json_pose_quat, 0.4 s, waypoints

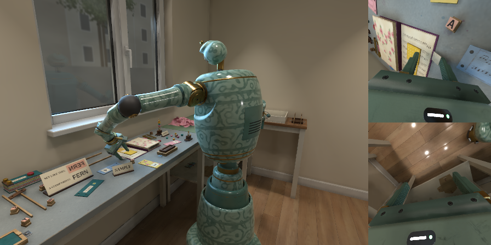R 165 -675 792, 0 0 -100, 0 100 0, 110. L 395 461 813, 17 -54 -82, -24 79 -57, 53. Base. Camera -633 942 1268, 71 -66 -24, -68 -73 0
{"right": {"position": [0.165, -0.675, 0.792], "rotation": [0.000, 0.001, -1.000, 0.000], "gripper": 0.110}, "left": {"position": [0.395, 0.461, 0.813], "rotation": [0.046, -0.143, 0.944, -0.293], "gripper": 0.053}, "base": [0.000, 0.000, 0.000]}

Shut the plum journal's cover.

{"right": {"position": [0.165, -0.676, 0.792]}, "left": {"position": [0.400, 0.446, 0.873], "rotation": [0.033, -0.150, 0.962, -0.226], "gripper": 0.052}}
